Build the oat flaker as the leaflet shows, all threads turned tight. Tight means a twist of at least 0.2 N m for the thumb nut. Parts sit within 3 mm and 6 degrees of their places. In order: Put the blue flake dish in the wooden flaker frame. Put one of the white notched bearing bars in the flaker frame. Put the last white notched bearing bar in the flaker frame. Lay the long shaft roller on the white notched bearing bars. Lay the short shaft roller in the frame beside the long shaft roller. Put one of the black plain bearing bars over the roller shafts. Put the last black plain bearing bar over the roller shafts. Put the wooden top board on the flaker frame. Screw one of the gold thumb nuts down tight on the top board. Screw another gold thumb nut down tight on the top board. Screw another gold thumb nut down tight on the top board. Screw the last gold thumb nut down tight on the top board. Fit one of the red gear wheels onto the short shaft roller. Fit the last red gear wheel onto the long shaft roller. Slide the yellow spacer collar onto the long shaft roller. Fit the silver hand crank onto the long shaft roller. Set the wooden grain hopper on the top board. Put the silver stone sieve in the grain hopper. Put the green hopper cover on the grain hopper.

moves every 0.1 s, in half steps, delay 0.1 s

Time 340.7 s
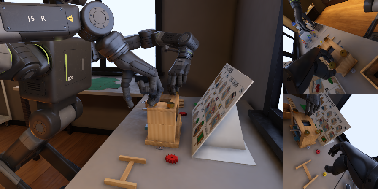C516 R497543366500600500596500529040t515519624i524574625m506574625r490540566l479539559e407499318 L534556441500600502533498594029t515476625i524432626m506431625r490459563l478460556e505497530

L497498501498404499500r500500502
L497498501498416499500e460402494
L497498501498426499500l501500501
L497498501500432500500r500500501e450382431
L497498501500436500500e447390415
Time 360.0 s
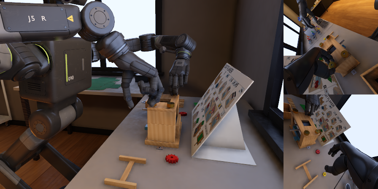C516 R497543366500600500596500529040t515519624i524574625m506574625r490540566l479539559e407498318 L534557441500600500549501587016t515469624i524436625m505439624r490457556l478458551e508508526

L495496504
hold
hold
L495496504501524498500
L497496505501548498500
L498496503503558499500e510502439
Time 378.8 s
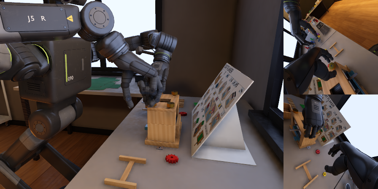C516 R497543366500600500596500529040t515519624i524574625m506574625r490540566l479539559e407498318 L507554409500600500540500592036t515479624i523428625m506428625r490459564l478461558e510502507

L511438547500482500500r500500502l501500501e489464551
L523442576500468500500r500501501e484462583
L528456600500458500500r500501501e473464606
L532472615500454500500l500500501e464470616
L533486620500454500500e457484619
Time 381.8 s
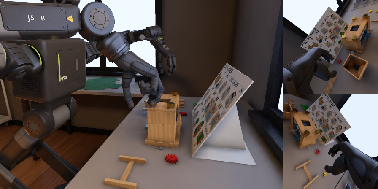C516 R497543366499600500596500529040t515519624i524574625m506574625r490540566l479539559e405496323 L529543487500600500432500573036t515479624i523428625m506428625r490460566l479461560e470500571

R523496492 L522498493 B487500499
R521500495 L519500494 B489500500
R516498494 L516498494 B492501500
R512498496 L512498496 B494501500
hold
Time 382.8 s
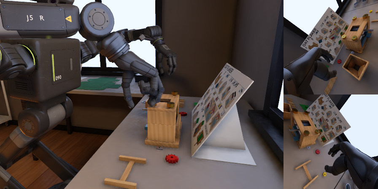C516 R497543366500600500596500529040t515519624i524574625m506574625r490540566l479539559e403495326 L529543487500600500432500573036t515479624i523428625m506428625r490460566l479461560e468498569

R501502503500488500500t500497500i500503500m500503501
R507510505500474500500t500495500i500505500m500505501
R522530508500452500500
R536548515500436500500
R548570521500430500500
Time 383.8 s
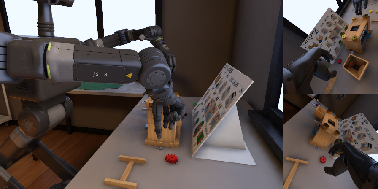C516 R516573376499600500544500590049t514515624i524579625m506579626r490540566l479539559e434513337 L529543487500600500432500573036t515479624i523428625m506428625r490460566l479461560e468498569

R531568522499480497500e553544539
R518542513501490498500
R507518505
R499504502
R498498499498500499500
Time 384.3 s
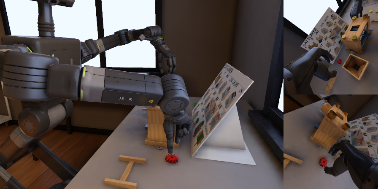C516 R521583379500600500535500594049t514515624i524579625m506579626r490540566l479539559e441520343 L529543487500600500432500573036t515479624i523428625m506428625r490460566l479461560e468498569

hold
hold
hold
hold
R495498497
hold
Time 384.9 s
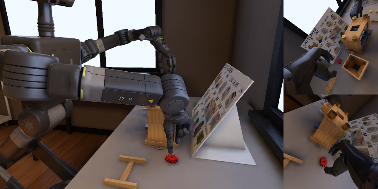C516 R521583379500600500535500594049t514515624i524579625m506579626r490540566l479539559e441520343 L529543487500600500432500573036t515479624i523428625m506428625r490460566l479461560e468498569

hold
hold
R499506502
R499518502
R499530502
R499536502
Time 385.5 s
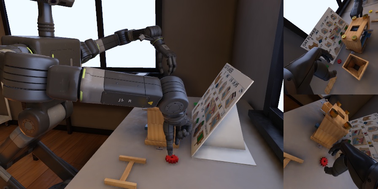C516 R521586379500600500535500594049t514515624i524579625m506579626r490540566l479539559e442522343 L529543487500600500432500573036t515479624i523428625m506428625r490460566l479461560e468498569

R499536502
R497532501
R497522501
R498514499
R498506499
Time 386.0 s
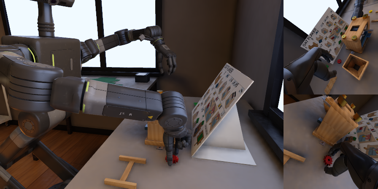C516 R521594379500600500535500594049t514515624i524579625m506579626r490540566l479539559e442526344 L529543487500600500432500573036t515479624i523428625m506428625r490460566l479461560e468498569

hold
R497500501
hold
Rm501501500
Rt501507500i500495500m500495500
Rt501506500
Ri500495500m500495500
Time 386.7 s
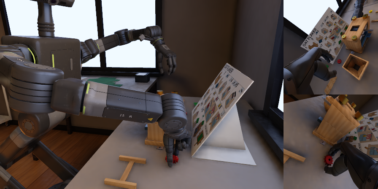C516 R521595379500600500535500594042t515519625i524575625m506575625r490540566l479539559e442527344 L529543487500600500432500573036t515479624i523428625m506428625r490460566l479461560e468498569

R498500499500502500500t500505500i500495500m500495500
Ri500495500m500495500
Ri500495500m500495500
Rt500502500i500499500m500499500
Rt500509498i499497499m500497499r500500499l500500499
Rt501515497i499494499m500495498r500500497l500500497
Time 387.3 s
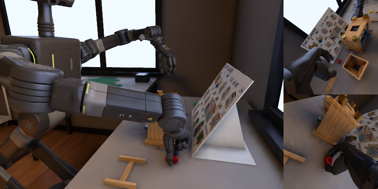C516 R521595379500600500536500593036t515520625i524571626m506571626r490540566l479539559e442527344 L529543487500600500432500573036t515479624i523428625m506428625r490460566l479461560e468498569

Rt501519495i499492498m500492497
R498494499i499491498r500500497
R497482498t502517496i499490498m500491497r500500497l501501498e501486498
R497470501i498489497m500493498l501501498e499480497
R497464501r500500497l501501498e499480497
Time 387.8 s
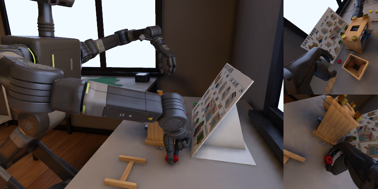C516 R521593379500600500536500593032t515524624i524572625m506568625r490540562l479540556e442524344 L529543487500600500432500573036t515479624i523428625m506428625r490460566l479461560e468498569

R497472501r500500497l500500498
hold
Ri499489498r500501497l500500498
hold
hold
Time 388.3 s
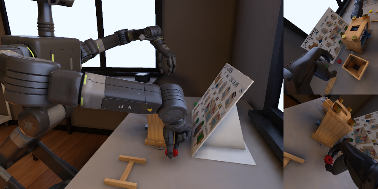C516 R521589379500600500536500593032t515523624i524571625m506568625r490541558l479540553e442523343 L529543487500600500432500573036t515479624i523428625m506428625r490460566l479461560e468498569

R480490501r499501499l500501499 L502502497500510500500t500503500i500497500m500497500
R459484503499498497500 L509512494500524500500t500507500i500494500m500493500
R427478508494496491500 L522530486500542500500i500494500
R402478515488494482500r500502499l500501499e414462438 L534548479500554500500
R396480528480490469500e406454442 L541560475500554500500
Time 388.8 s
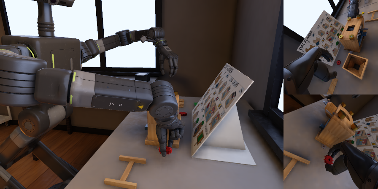C516 R511586380505600497534502594032t515523624i525571625m506568625r490542557l478541551e429518334 L533548485500600500449500586047t515485624i523422625m506421625r490460566l479461560e473501565

R403488542474486460500e419460459 L544564475498548499500
R414494555472484456500e441456476 L540562477499542497500
R436500558476484461500e471466490 L533554481499532497500
R456504557478484465500e496494499 L525544485499524497500
R463510557478486468500e501530496 L522544489500522500500
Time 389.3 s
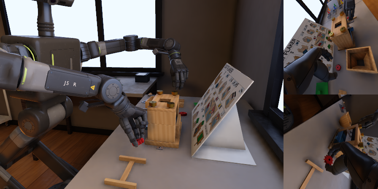C516 R491584391539589479525512596032t515523624i525571625m506568625r490543556l478542551e417510327 L543563480500600500484500599049t515485624i523421625m506421625r490460566l479461560e484510553

R469506559478486465500e507558500 L522540486500522500500
R475508571474484460500e525590510 L519552484500520500500
R484506586470482452500e544616528 L520560482501518498500
R494500600465482444500e562630548 L519560484501516498500
R506490611461478437500e581622576 L514550487500512500500
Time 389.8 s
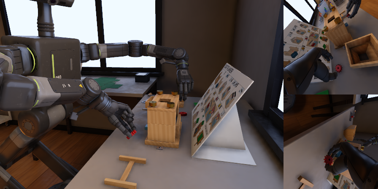C516 R486586409571563468518527594032t515523624i525571625m506568625r490543556l478542551e425533333 L549577476500600500502500600049t515485624i523421625m506421625r490460566l479461560e491518541

R517476612461478434500e590592591 L506534492
R534458602461478434500e586554591 L501516496
R548448575467480443500e568514571 L500500500499500497500
R558450543474486460500e545486541
R555460516484492477500e526476518
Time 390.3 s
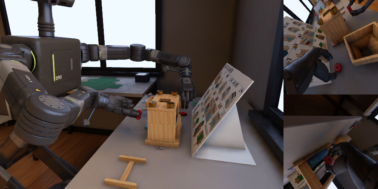C516 R495575433596508472522546586032t515523624i525571625m506568625r490543556l478542551e444545352 L551584474500600500506500600049t515485624i523421625m506421625r490460566l479461560e492521539

R539474500t503516496i497488497m500495498
R519490496
hold
hold
hold
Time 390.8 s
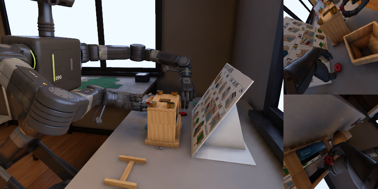C516 R503571434597500474523548585032t516523624i523571625m506568624r490543556l478542551e445542352 L551583474500600500506500600049t515485624i523421625m506421625r490460566l479461560e492521539

R498498499
hold
L498498496
L496496495
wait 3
R499496497501502503500
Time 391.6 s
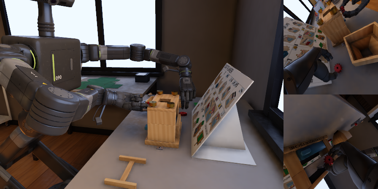C516 R503571434597500474523548585032t516523624i523571625m506568624r490543556l478542551e445542352 L551583474500600500506500600049t515485624i523421625m506421625r490460566l479461560e492521539

R503496495500504507500
R508496496t501517496i499488497m501496499
R512496496
R509498497
R508498496
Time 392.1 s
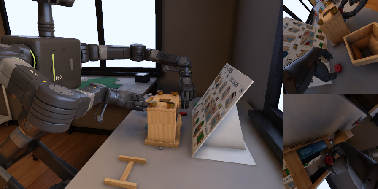C516 R505571434596503472522549584032t515523624i524571625m506568625r490543556l478542551e446541352 L551583474500600500506500600049t515485624i523421625m506421625r490460566l479461560e492521539

hold
hold
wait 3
R502498497
R505498496
R508498496
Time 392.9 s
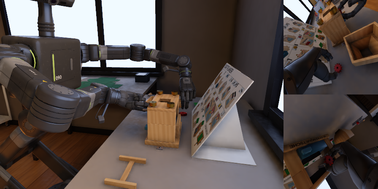C516 R506571433596503472523549584032t515523624i524571625m506568625r490543556l478542551e446540352 L551583474500600500506500600049t515485624i523421625m506421625r490460566l479461560e492521539

R506498495
hold
R499498497
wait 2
Rt502508499i499494499m500497500
Rt500501500i500499500m500499500
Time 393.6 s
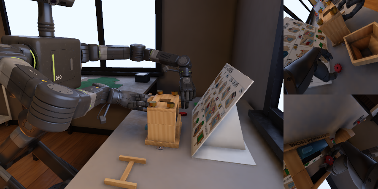C516 R508571433596503472523549584032t515523624i524571625m506568625r490543556l478542551e446540352 L551583474500600500506500600049t515485624i523421625m506421625r490460566l479461560e492521539

Rt500499500i500501500m500501500
Rt500499500i500502500m500502500
Rt500498500i500502500m500502500
Rt500497500i500502500m500503500
Rt500496500i500503500m500504500
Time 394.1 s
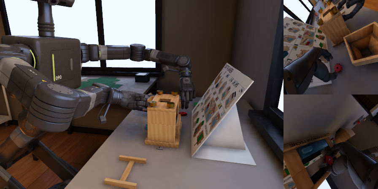C516 R508571433596503472523549584037t514521624i525574626m506571625r490543556l478542551e446540352 L551583474500600500506500600049t515485624i523421625m506421625r490460566l479461560e492521539

Rt500498500i500502500
Ri499500500m500503500r500499501l500499501
Rt501500500r500499502
R492496502r500498506l501498505 L497504501
R477498506r500499504l501499504 L497514501
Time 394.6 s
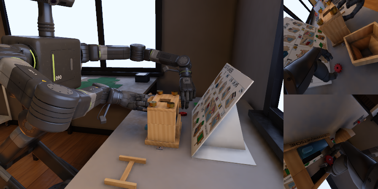C516 R508571433596503472523549584043t515518624i524576626m506575625r490542557l478541552e446540352 L551583474500600500506500600049t515485624i523421625m506421625r490460566l479461560e492521539

R462498510r500497504l501499506 L499524502
R449498514r500498504e504510508 L497534501
R449498514500500500500l500499504 L497538501
R456498511l500500502 L497536501
R469498506r500501501l500500501 L498526499
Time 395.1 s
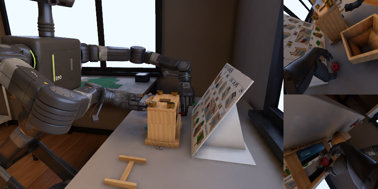C516 R497571436596504473522549584043t515518624i524575626m506576625r490539564l479539559e446543354 L551592474500600500506500600049t515485624i523421625m506421625r490460566l479461560e492526538

Rr500501501 L497518498
R494498501r500501501 L497510498
hold
Rr500500501
L497504501502500501500t500499500
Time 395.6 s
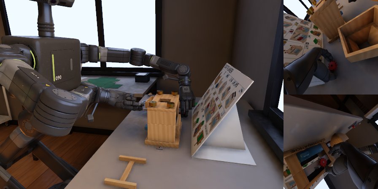C516 R495571436596504472522549584043t515518624i524575626m506576625r490540566l478539559e446544354 L551595474500600500506500600049t515486624i523421625m506421625r490460566l479461560e492528537

Lm501500500
Rt500503500i500497500m500498500 Lt500496500i500502500m501502500
Ri500498500m500499500 Lt500494500i500505500m500504500
R498498499t500508499i500496499m500496499r500500498l500500499
Rt500499500i500499500m500500501r500501500l501500500 Lm500504500
Rt500505499i500496499m500497499r500500499 L497504501t500495500i500504500m500504500
